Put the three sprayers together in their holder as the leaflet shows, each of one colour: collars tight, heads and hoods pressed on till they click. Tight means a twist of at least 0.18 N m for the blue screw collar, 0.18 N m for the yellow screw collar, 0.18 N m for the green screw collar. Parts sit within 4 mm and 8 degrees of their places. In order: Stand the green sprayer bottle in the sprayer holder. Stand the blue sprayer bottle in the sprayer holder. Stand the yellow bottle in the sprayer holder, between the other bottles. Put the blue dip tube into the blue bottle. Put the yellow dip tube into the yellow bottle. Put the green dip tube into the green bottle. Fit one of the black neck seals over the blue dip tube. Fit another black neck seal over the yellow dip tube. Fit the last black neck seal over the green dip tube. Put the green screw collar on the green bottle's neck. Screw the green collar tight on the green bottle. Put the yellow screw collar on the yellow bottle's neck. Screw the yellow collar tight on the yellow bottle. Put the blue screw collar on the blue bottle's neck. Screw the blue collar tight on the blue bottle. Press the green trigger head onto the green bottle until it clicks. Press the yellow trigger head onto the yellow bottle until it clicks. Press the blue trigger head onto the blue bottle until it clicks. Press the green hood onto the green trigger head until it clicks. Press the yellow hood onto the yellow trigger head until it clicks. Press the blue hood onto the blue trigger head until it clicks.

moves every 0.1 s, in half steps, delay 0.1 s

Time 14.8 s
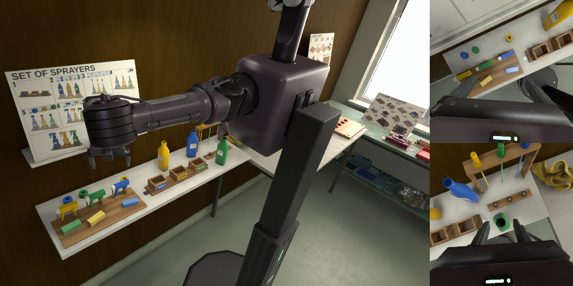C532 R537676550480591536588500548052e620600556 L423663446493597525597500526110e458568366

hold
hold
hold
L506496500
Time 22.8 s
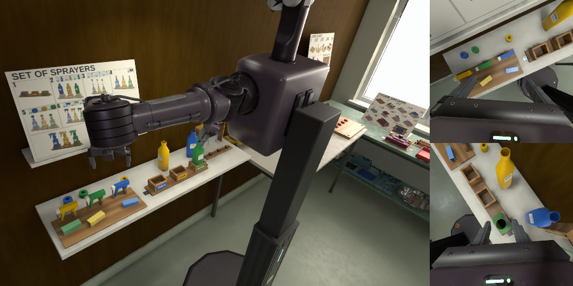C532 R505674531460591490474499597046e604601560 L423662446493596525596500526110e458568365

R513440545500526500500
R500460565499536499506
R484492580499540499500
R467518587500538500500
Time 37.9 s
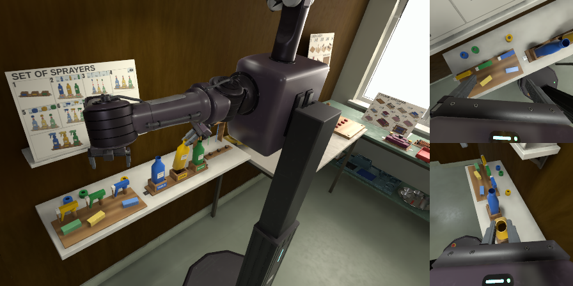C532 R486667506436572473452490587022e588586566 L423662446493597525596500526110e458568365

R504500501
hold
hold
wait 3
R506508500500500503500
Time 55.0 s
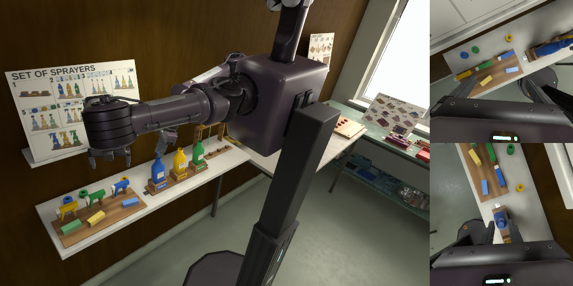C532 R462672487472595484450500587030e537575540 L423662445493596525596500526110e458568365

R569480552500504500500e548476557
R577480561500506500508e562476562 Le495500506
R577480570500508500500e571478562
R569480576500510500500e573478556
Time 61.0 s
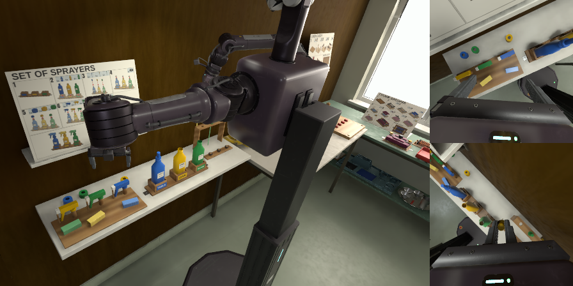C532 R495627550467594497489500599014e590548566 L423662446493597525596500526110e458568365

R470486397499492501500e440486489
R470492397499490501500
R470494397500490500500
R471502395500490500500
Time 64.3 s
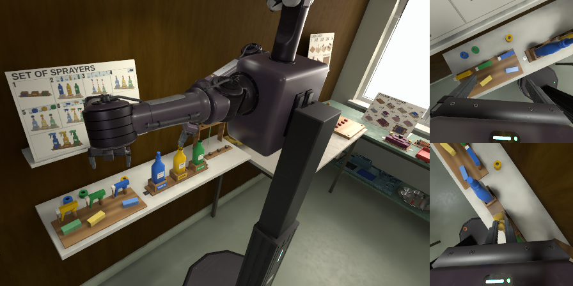C532 R481671508468595492474500597014e554569556 L423662446493597525596500526110e458568365

R503508500
R503510500
R503512500
R503512500
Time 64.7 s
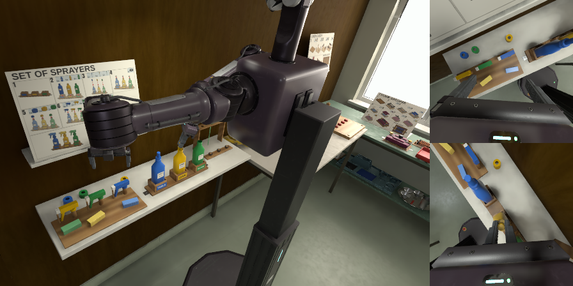C532 R481674508469595492474500597014e553570556 L423662446493597525596500526110e458568365

R503508500
R504506498
hold
hold
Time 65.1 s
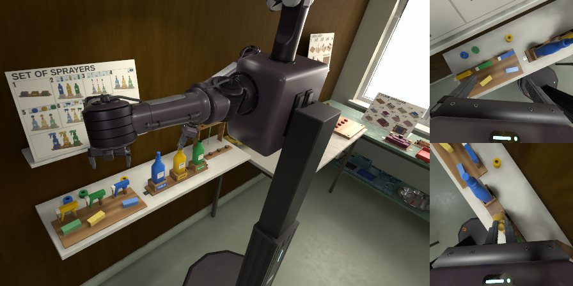C532 R481675508468594492474500597014e553571555 L423662446493596525596500526110e458568365

hold
R504502501500500500516
hold
hold
hold
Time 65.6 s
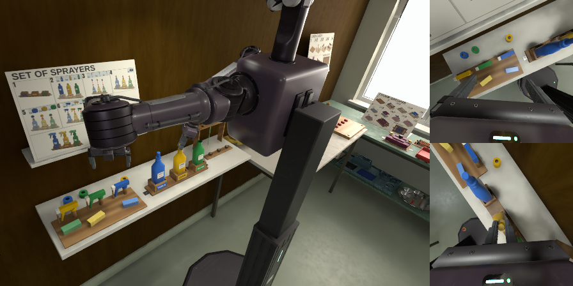C532 R481675508468595492474500597029e553571555 L423662446493597525596500526110e458568365

hold
hold
R503494500
R504482501
R507468507500502500500
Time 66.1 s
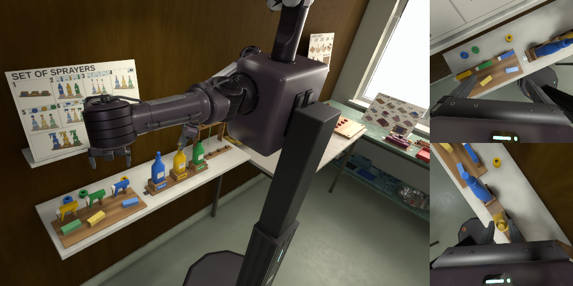C532 R481673508468595492474500597030e553571556 L423662446493597525596500526110e458568365

R521452527500510500500e525470517
R534444552500516500500e548462527
R543450574500522500500e565464532
R548466593500528500508e574478532
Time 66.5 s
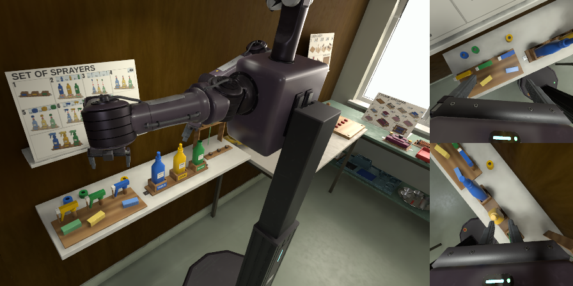C532 R487663518468594495485500599030e564563561 L423662446493596525596500526110e458568365

R550480600500528500500e575488528
R546486601500526500500e575486522
R546494601500524500500
R546498601500522500500
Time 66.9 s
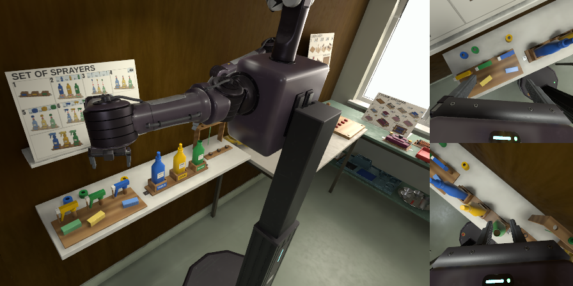C532 R498660543467594502508500600038e581561567 L423662446493597525596500526110e458569365

R546500601500522500500
R547504602501524499500e553500505
R545508603501524499500e547498502
R543510601500524500500e540506501
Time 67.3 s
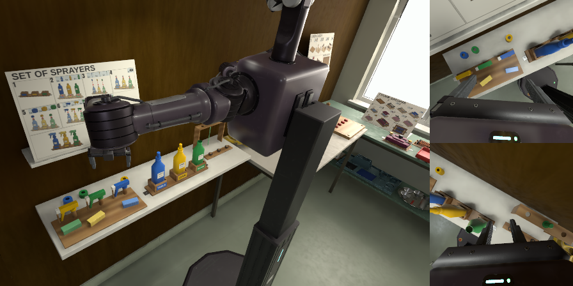C532 R507661566469595508525500597038e595561568 L423662446493596525596500526110e458568365

R544516600500524500500e533508500
R546520601500526500500e525508499
R541528594500528500500
R536534582500528500500
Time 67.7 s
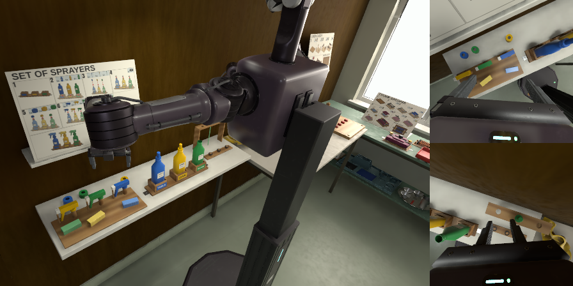C532 R515666585471595513542500591038e601563568 L423662446493597525596500526110e459569365

R527534554503520500500
R514528526503510500500
R506516508
hold
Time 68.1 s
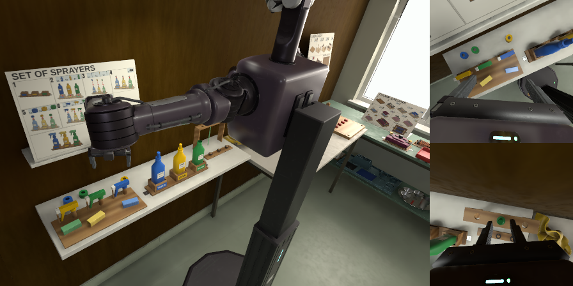C532 R519672593472595517550500586038e601567568 L423662446493597525596500526110e459569365

hold
hold
hold
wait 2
R499498499
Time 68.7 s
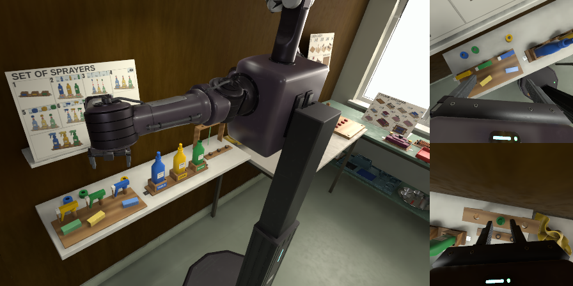C532 R519672593472595517550499587038e601567568 L423662446493597525596500526110e459569365

hold
hold
hold
R501508499
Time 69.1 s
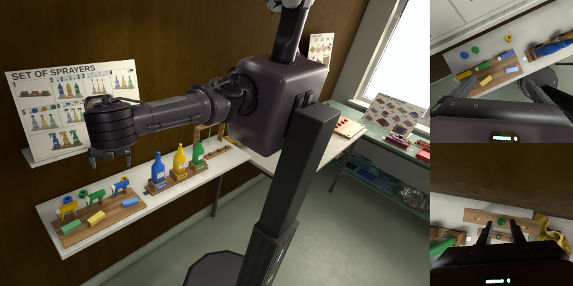C532 R518672593472595517550499587038e601567568 L423662446493597525596500526110e459569365

R500520497499500501500
R499528499
R499530499
R497526500
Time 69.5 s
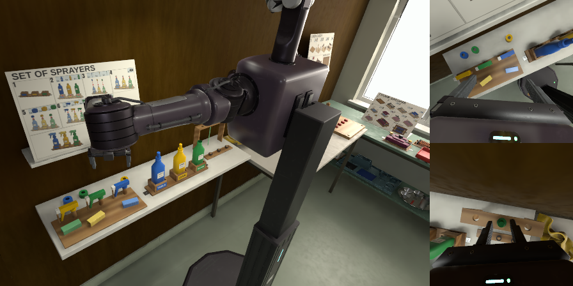C532 R517678593472595516550500587038e598570569 L423662446493597525596500526110e459569365

R500520500e477506501
R500508500e484500499 Le492492509
hold
hold
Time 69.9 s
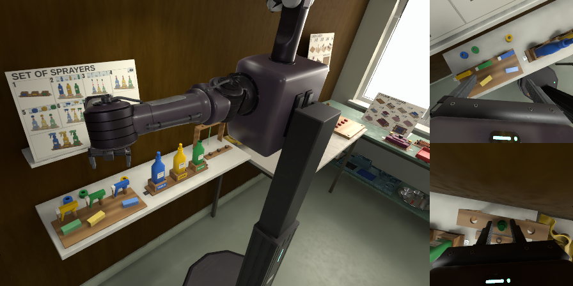C532 R517680593472595516550500587038e596570569 L423662446493597525596500526110e458568365

R504500498500500500463
hold
hold
hold
hold
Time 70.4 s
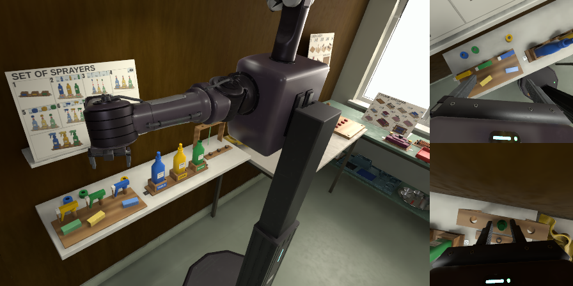C532 R517680593472595516550500587028e596570569 L423662446493597525596500526110e458568365

hold
hold
hold
R503496500
R503484500
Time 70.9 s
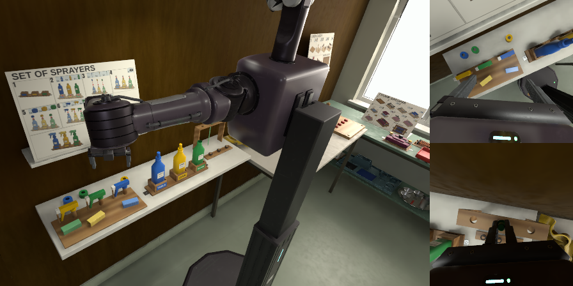C532 R517680593472595516550500587014e597570569 L423662446493597525596500526110e458568365

R501466499
R501436499
R503410500
R504396498e522454496
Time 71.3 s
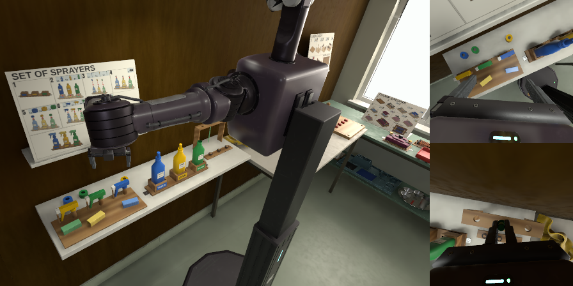C532 R517670593472594516550500587014e602565568 L423662446493597525596500526110e458568365

R503392500
R501392501
R501396499
R498410482499496499500
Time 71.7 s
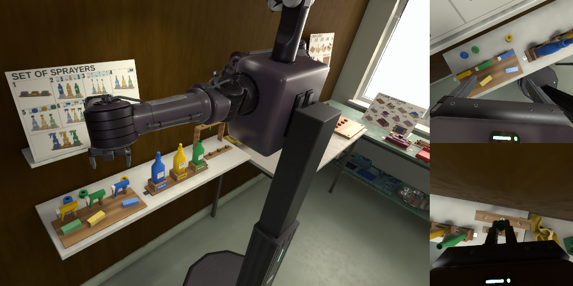C532 R517644593472594516550500587014e607556567 L423662446493597525596500526110e458568365

R494426462499490499500e503468494
R487442434500482500500
R483454409500476500500
R481466396500476500500
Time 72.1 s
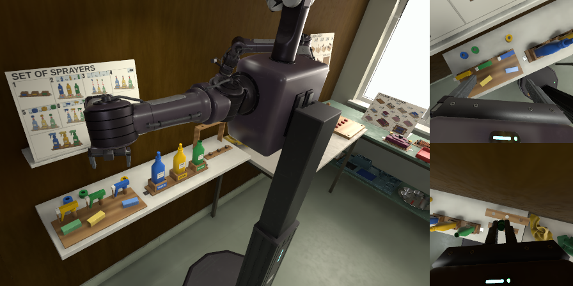C532 R515632583470595513541500591014e608551566 L423662446493597525596500526110e458568365

R479474392500476500500
R478480393500478500500e470480500
R478484393497478500500e463478499
R479490392497478500500e457482499
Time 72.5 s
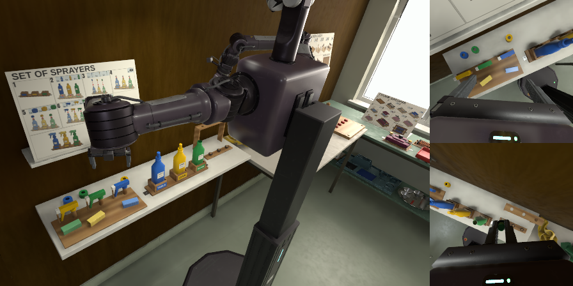C532 R510626559469595508525500597014e603547565 L423662446493597525596500526110e458568365

R481498393500476500500e452486499
R481510396500474500500e446492500
R484520407499476501500e445500498
R490526440499484501500
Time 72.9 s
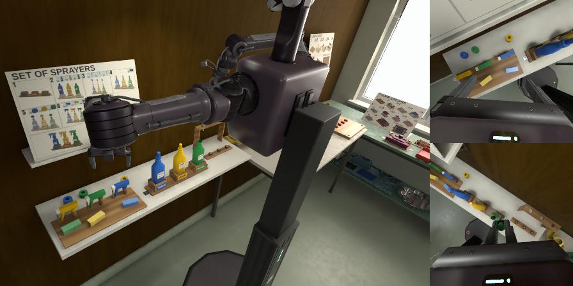C532 R504628534468595501505500600014e591545565 L423662446493596525596500526110e458568365

R499524475499492501500
R504516493
R504508498
R503502500500500500500
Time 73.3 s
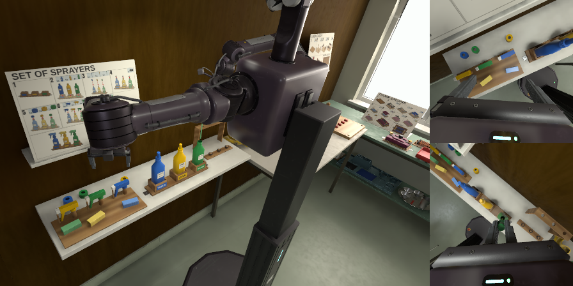C532 R504632530467594500501501600014e589547565 L423662446493597525596500526110e458568365

hold
hold
R501514499
R501532499
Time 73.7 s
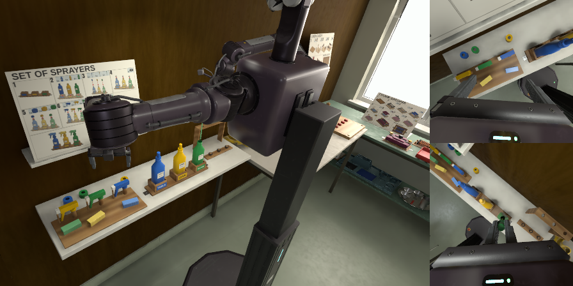C532 R503632530467595500501501600014e588547566 L423662446493596525596500526110e458568365

R503554500
R503570503e482530505
R504584501e478540504
R503590500e478544504
